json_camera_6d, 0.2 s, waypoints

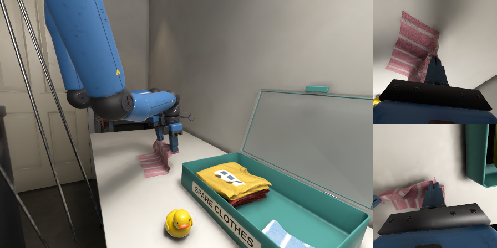R -55 110 784, 5 96 27, 48 21 -85, 3. L -137 74 921, 9 98 20, 66 -21 72, 2. Base. Camera 1169, 6 -97 -22
{"right": {"position": [-0.055, 0.110, 0.784], "rotation": [0.879, -0.166, 0.448, 0.475, 0.215, -0.853], "gripper": 0.003}, "left": {"position": [-0.137, 0.074, 0.921], "rotation": [-0.747, -0.066, 0.662, 0.659, -0.209, 0.723], "gripper": 0.002}, "base": [0.000, 0.000, 0.000]}

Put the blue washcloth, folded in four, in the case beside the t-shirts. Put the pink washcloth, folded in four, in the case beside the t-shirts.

{"right": {"position": [-0.039, 0.125, 0.797], "rotation": [0.880, -0.141, 0.454, 0.475, 0.217, -0.853], "gripper": 0.003}, "left": {"position": [-0.122, 0.088, 0.935], "rotation": [-0.749, -0.078, 0.658, 0.659, -0.186, 0.729], "gripper": 0.003}, "base": [0.000, 0.000, 0.000]}
